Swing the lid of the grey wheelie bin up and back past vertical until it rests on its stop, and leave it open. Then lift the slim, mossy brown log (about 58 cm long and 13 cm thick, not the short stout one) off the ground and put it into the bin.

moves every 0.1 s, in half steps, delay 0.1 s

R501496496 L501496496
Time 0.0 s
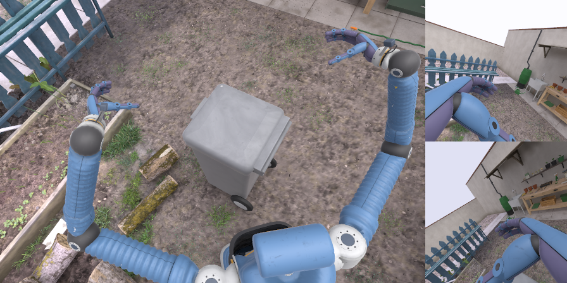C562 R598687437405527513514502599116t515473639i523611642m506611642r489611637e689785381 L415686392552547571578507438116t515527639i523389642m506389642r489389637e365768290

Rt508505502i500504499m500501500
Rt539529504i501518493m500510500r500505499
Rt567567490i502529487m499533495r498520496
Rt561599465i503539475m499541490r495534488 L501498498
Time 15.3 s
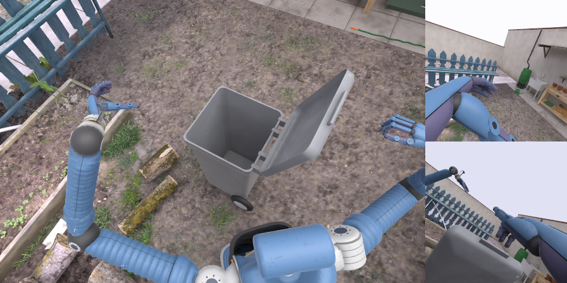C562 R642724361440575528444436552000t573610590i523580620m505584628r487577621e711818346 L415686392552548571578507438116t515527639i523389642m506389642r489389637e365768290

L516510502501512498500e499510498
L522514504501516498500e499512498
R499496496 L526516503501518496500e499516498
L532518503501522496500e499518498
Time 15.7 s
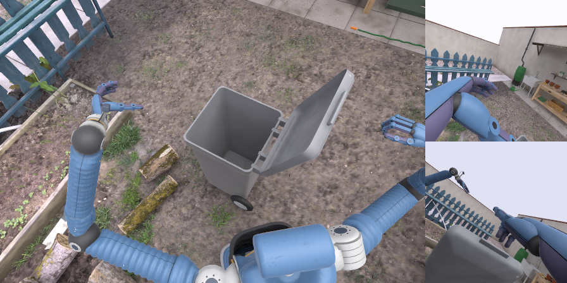C562 R642724361440575528444436552000t573610590i523580620m505584628r487577621e712818346 L419689393558547566573506432116t515527639i523389642m506389642r489388637e365770289

L537518502502526494500e498514493
L539522501500528492500e496520491
L542522500503530490500e498522493
L542520498503532488500e499526498
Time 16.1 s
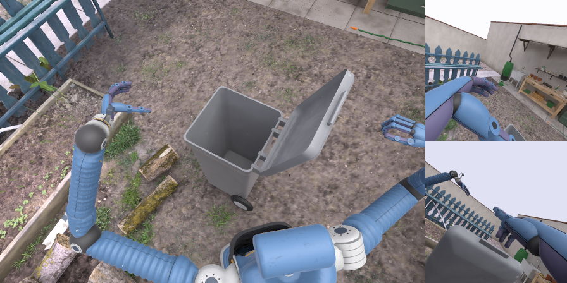C562 R642724361440575528444436552000t573610590i523580620m505584628r487577621e711818346 L428693394571544555560504420116t515527639i523389642m506389642r489388637e364773288

L543520496504532485500e498526493
L543518494506534481500e499530496
L543512487506534479500e498530491
L539512486507534475500e498530487
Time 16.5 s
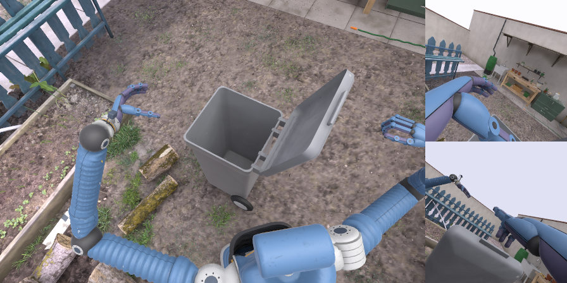C562 R642724361440575528444436552000t573610590i523580620m505584628r487577621e712817346 L438697393586535538540502408116t515527639i523389642m506389642r489388637e364778287

L535506485508532471500e498532487
L527502485507530467500e499536489
L518500487507528462500e498538485
L510494488506526458500e497536480
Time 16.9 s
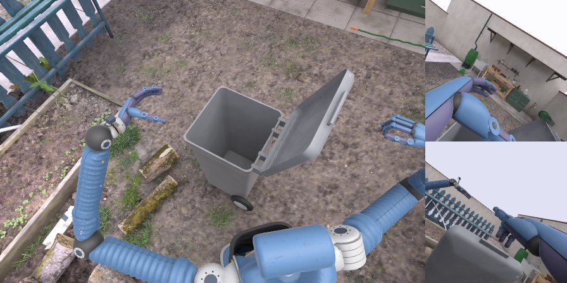C562 R642724361440575528444436552000t573610590i523580620m505584628r487577621e711818346 L447699389597515518518501402116t515527639i523389642m506389642r489388637e363785284

L498490491505522454500e499536483
L485490496504518449500e499538481
L472492504503512447500e501538484
L459494513499506446500e501536482
